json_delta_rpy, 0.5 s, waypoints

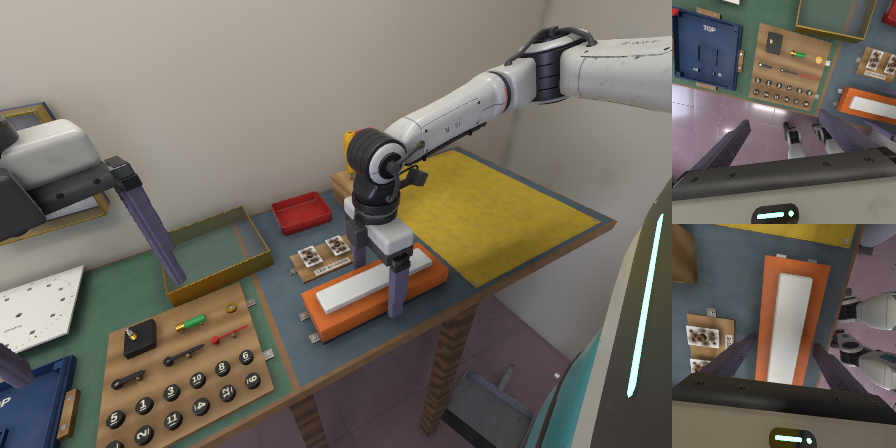R 399 -175 30, 0 0 -100, -93 37 0, 110. L 478 156 243, 0 0 -100, 0 -100 0, 128. Base. Camera 179 126 474, 56 -55 -62, -74 -66 -9

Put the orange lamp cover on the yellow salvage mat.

{"right": {"position": {"x": 0.3, "y": 0.0, "z": 0.4}, "rotation": {"roll": 0.1, "pitch": 0.3, "yaw": 0.1}, "grip": 0.56}, "base": {"forward": -0.7, "left": 0.0, "turn_left": 0.0}}
